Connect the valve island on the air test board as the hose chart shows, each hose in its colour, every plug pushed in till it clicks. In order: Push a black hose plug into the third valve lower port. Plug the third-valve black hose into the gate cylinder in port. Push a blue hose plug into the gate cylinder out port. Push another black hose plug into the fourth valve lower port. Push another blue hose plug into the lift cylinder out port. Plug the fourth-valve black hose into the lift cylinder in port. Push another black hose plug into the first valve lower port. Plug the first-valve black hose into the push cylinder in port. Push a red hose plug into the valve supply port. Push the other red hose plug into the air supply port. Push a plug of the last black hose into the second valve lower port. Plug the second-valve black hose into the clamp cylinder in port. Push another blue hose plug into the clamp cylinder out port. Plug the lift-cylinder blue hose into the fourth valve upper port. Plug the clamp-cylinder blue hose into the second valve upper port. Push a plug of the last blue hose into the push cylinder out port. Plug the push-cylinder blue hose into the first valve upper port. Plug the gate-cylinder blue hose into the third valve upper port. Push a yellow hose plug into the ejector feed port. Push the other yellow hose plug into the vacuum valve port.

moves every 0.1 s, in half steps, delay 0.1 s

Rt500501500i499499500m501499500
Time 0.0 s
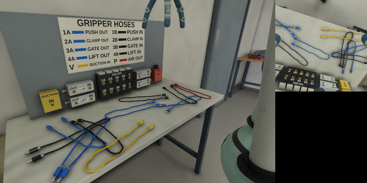C522 R523492391500600500410500456142t500418647i571541647m429541647e599427348

Rt500504500i494497501m506497501
Rt500522506i478487506m522487506
Rt500534507i477487505m523487505
Rt500534505i477487503m523487503
Rt500538498i477487500m523487500
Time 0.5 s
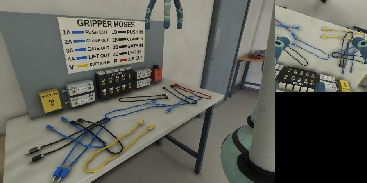C522 R523492391500600500410500456108t500438652i554531651m446531651e599427348

Rt500540490i477487498m523487498
Rt500539485i481489497m519489497
Rt500536478i487492496m513492496
Rt500531473i492495496m508495496
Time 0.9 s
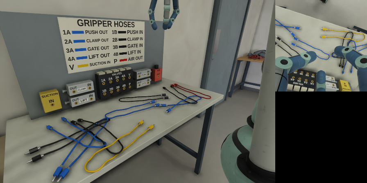C522 R523492391500600500410500456034t500488645i528516650m472516650e599427348

Rt500525474
Rt500519478i498499499m502499499
Rt500510483
Rt500504489
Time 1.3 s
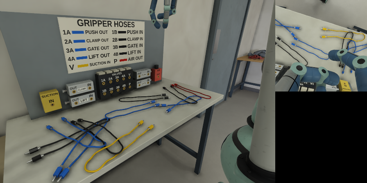C522 R523492391500600500410500456031t500524614i520511647m480511647e599427348

Rt500501494 B501498506
Rt500500495 B502493520
B504487538
B507482552
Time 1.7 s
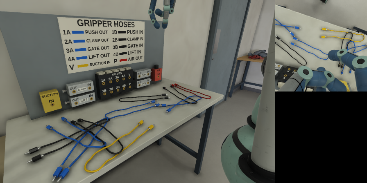C522 R522492389500600500411500454033t500528602i520511647m480511647e599427349

B508480557
B507481553
B505486542
Rt500500501 B503492525
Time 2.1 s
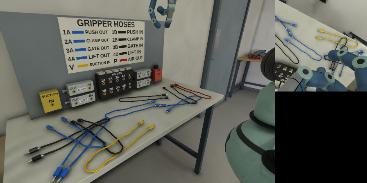C522 R522492384500600500420500440033t500528599i520511647m480511647e604427356

hold
Rt500500502
hold
Rt500500502
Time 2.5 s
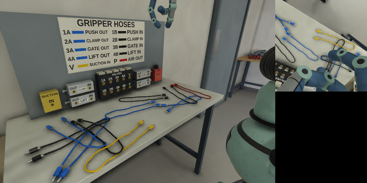C522 R522492382500600500423500436033t500528601i520511647m480511647e606427358

hold
hold
hold
hold
R504506532501512497500
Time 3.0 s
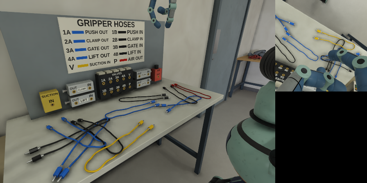C522 R522492382500600500423500436033t500528602i520511647m480511647e606427358

R509516566501530497500
R510536583504552492500
R512556587504572486500
R510570583505582484500
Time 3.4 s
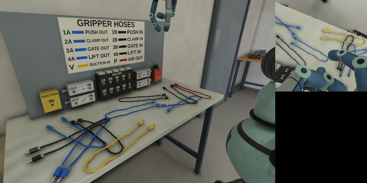C522 R524496394503600501411503455033t500528603i520511647m480511647e601427359

R510574575510584484500
R508574569511584484500
R507574567514584485500
R508572565515584487500
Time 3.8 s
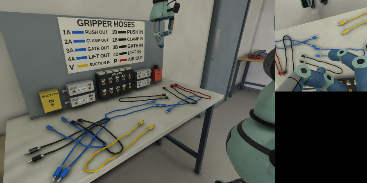C522 R527512411515599499403515517033t500528603i520511647m480511647e589430366

R508572565517584488500
R508568563520580489500
R508568563522582489500
R510568562524582490500
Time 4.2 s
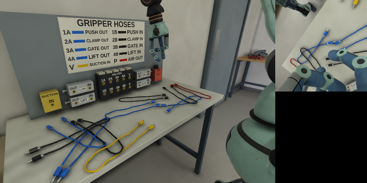C522 R529527425524597498434518572033t500528603i520511647m480511647e578435376

R508568563527580491500
R508568565527580491500
R510570564527580493500
R508572565530580494500
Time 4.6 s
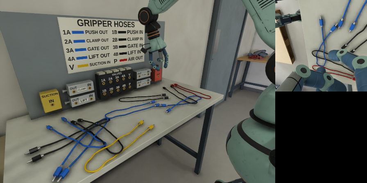C522 R532542439531595497491506599033t500528602i520511647m480511647e569444388

R508570565532578494500
R510574568532578496500
R510578570533580498500
R510582577533578498500
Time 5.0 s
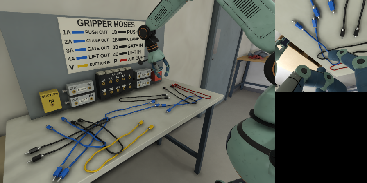C522 R534558453534594498549484586033t500528603i520511647m480511647e563454399

R512582580535576499500
R513578584536572501500
R513566586532564502500
R510544583525544505500
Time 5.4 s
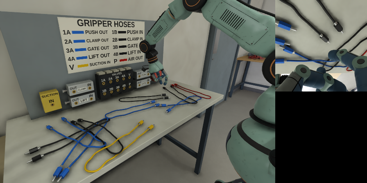C522 R537576471536593500586467539033t500528603i520511647m480511647e559470412

R509522573516524505500
R506506544509510503500
hold
hold
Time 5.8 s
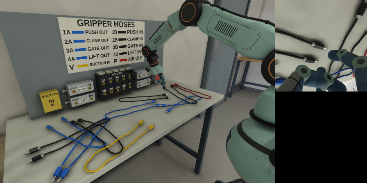C522 R540582486534594504593466513033t500528603i520511647m480511647e559480420

hold
R503524495501498502500
R506550492501496504500
R506558492
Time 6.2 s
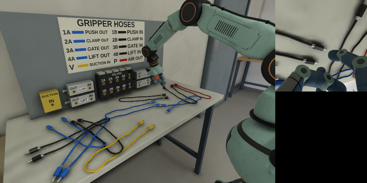C522 R540584485534594505593466514033t500528603i520511647m480511647e559480420

R504552494499498503500
R503542495499498503500
R501530497
R500516500
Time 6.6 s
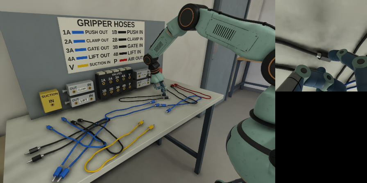C522 R541596484532595505593468515033t500528603i520511647m480511647e558485422

R500506500
hold
hold
hold
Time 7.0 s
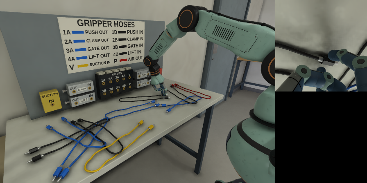C522 R541598484532595505593468516033t500528603i520511647m480511647e558486422

R500504500
R498506501
R498508501
R500508500
R500508500
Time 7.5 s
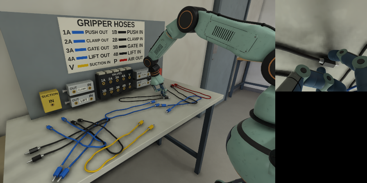C522 R541599484532595505593468516033t500528603i520511647m480511647e558487422

R500508500
R500500500
Ri501500500
hold
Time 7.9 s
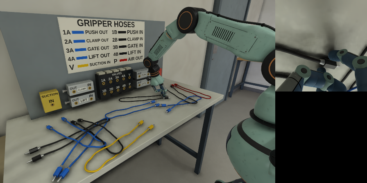C522 R541600484532595505593468515033t500528603i520512647m480512647e558487422

hold
hold
Rm499500500
R502500499i499500500
R504498499m499500499
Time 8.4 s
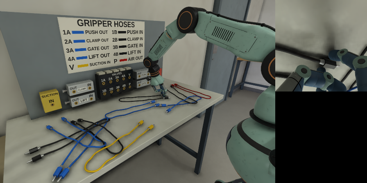C522 R541600484532595505593468516033t500528603i520512647m480511647e558487422

hold
hold
Rm500500501
hold
hold
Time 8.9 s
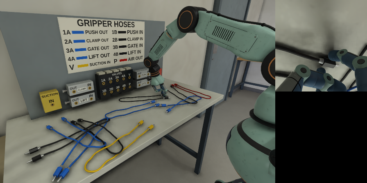C522 R541599484531595505593468516033t500528603i519512647m480511646e558487422

Ri489493499m511494499
Ri481489490m520489490
Ri481489489m519489489
Ri481490488m519490488
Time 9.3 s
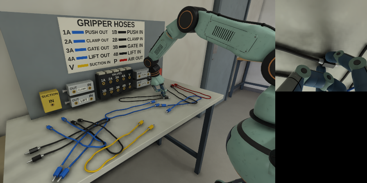C522 R541599484531595505593468516023t500528603i513507646m486507646e558487422

R500500500i480494487m521494487
Ri478497487m521497487
Rm521499488
Ri479499488
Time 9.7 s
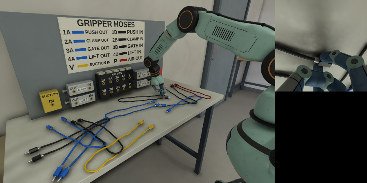C522 R541599484532595505593468516019t500528603i512501643m488501643e558486422

hold
hold
R500488500
R502476499
R502466499
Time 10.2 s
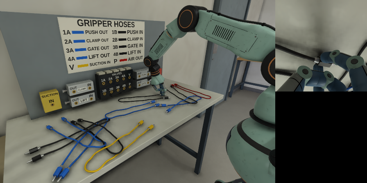C522 R541597484531595505593468516018t500528603i511501643m488501643e558486422

R500464500
R500476500500502500500
R500494500
hold
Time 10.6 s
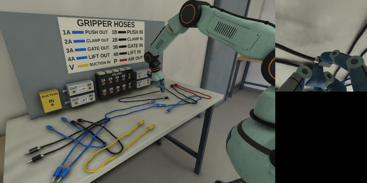C522 R542592483531595505594468515019t500528602i511501643m488501643e559481421

hold
hold
R496478495
R489456487500498500500
R470442468501492497500
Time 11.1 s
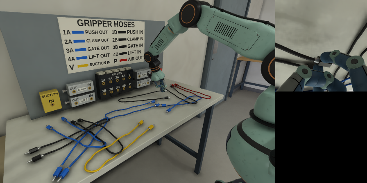C522 R541590483532595505594468515018t500528603i511501643m488501643e559480420

R453440448501484496500
R440442433501478496500
R435442424502474493500
R435440418503462489500
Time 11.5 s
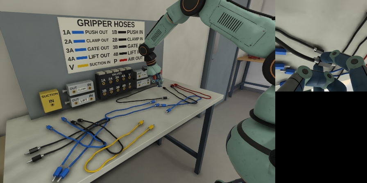C522 R532577473533594510591466525018t500528602i511501643m488501643e557470411

R442436418506450485500
R449432416511440484500
R455430414515432480500
R458432411517430482500
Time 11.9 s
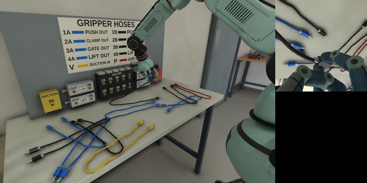C522 R519563456535589528572455553018t500528602i511501643m488501643e553458394

R459440408518428486500
R466456410514426491500
R473474416509424495500
R479492423505424496500
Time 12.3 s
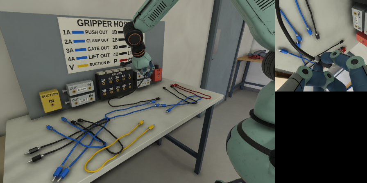C522 R509550437521581555530441575018t500528603i511502643m488501643e559445377

R482506426502424499500
R478520433500422500500
R474534445498424501500
R460554486491442497500
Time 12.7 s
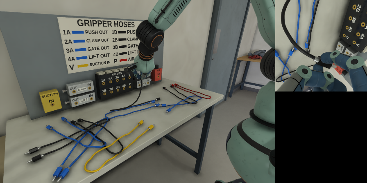C522 R503551420487578561482438576018t500528602i511502643m488501643e568437369

R446570528485462492500
R443570563482478491500
R451560577482488491500
R459550574482494491500
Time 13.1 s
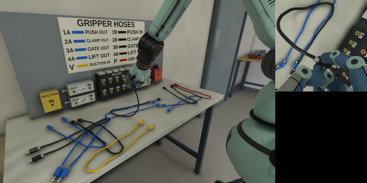C522 R493564423472584546455446571018t500528603i511502643m488501643e561443375

R464544569485496492500
R463544567487494492500
R463546567487492492500
R459554574489490493500
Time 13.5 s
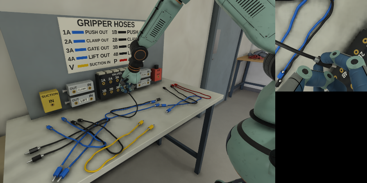C522 R484574438476591535448458575018t500528602i511502643m488501643e551455387

R455556580492488496500
R456548578497490499500
R460536570
R467524559
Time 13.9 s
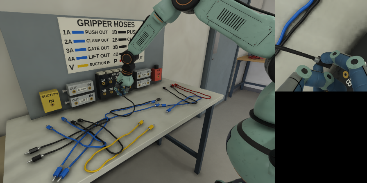C522 R475586454478594527441465573018t500528602i511502643m488501643e543472398

R474516544
R485508524
hold
hold
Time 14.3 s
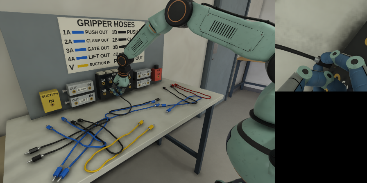C522 R469590464478593528441464573018t500528603i511502643m488501643e540482403

hold
R506492511
R511486522500498500500
R511488526
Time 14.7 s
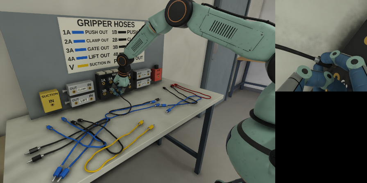C522 R470589465477593528441464572018t500528603i511502643m488501643e541482403

R507492523
R504496513
hold
hold
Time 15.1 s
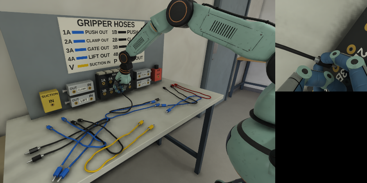C522 R472587470477593528441464572018t500528603i511502643m488501643e542482405

hold
hold
R499502503
R500504506500502500500
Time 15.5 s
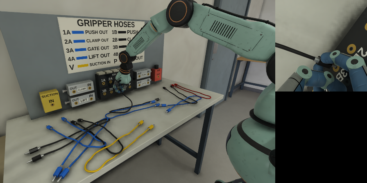C522 R472587470477593528441464572018t500528602i511502643m488501643e542482405

R500506506
R500506506
R500504506
R499502504
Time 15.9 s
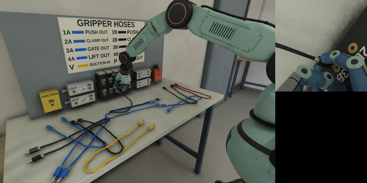C522 R472588471477593528441464573018t500528602i511502643m488501643e542483406

R499502503
R499502504
R499502504
R499502503
